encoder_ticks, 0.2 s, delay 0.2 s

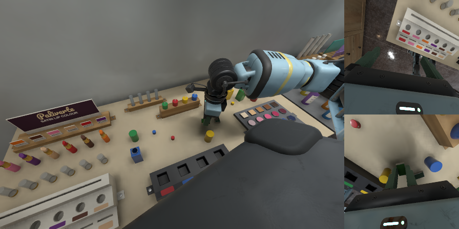R joints 106 73 -82 128 -98 87 8, 398 -328 833, 1 1 -100, 73 -68 0, 22. L joints 27 102 20 135 -71 93 -133, 335 370 978, 0 0 -100, 0 -100 0, 110. Torso joints 356. Base. Head -32 50. Camera 197 -41 1253, 54 -34 -77, -53 -85 0
3251,2884,1111,3505,937,3033,2135,22,2350,3204,2273,3579,1241,3102,540,110,356,0,0,2048,1683,2617

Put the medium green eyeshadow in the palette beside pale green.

3260,3063,1149,3570,997,3038,1922,19,2350,3204,2273,3579,1241,3102,540,110,356,0,0,2048,1684,2617
